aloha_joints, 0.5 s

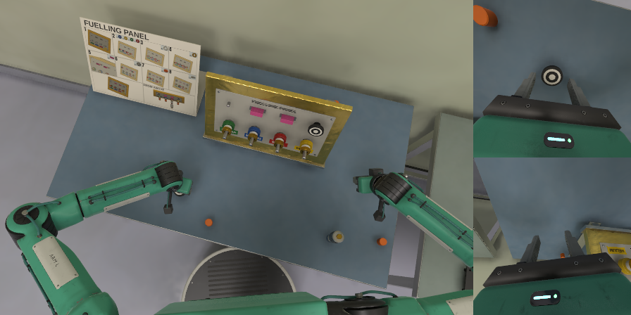R joints -1 82 -23 124 55 -61 44, 447 -442 148, 32 -1 -95, 0 100 -1, 51. L joints 65 42 -98 107 63 -72 52, 484 180 52, 0 0 -100, 33 94 0, 66. Torso joints 808. Base. Camera 239 -5 1324, 26 -2 -97, -8 -100 0
[1.129, 0.739, -1.718, 1.875, 1.099, -1.260, 0.903, 0.60, -0.025, 1.428, -0.409, 2.162, 0.954, -1.057, 0.762, 0.47, 0.808, 0.000, 0.000, 0.000]

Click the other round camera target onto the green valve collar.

[1.094, 0.722, -1.727, 1.832, 1.069, -1.227, 0.894, 0.60, -0.025, 1.428, -0.409, 2.162, 0.954, -1.057, 0.763, 0.47, 0.808, 0.000, 0.000, 0.000]
